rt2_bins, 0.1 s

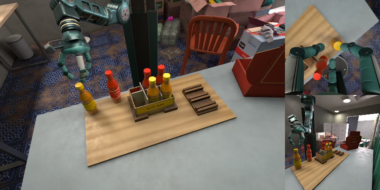R 510 -167 1042, 31 -12 -94, -75 -65 -16, 44, tips 0 -31 152, 26 15 153, -26 15 153. Base. Camera 913 137 1398, -65 -12 -75, -8 99 -8

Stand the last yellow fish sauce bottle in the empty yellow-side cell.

0 129 123 126 128 127 125 178 128 128 128 128 128 128 128 128 128 128 128 128
